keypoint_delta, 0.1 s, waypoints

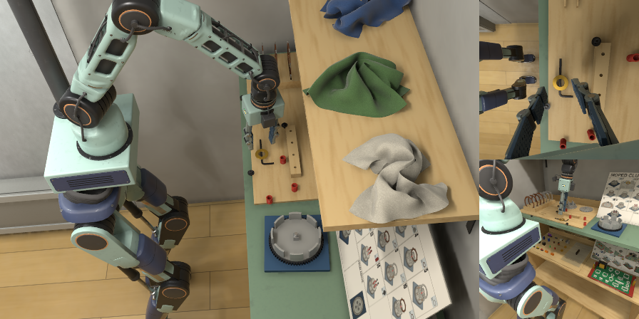R -49 1167 1018, -9 99 14, 95 4 31, 52. Base. Camera 2109, -7 77 63, 100 9 0

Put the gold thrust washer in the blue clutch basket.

R499506501501501502501500501
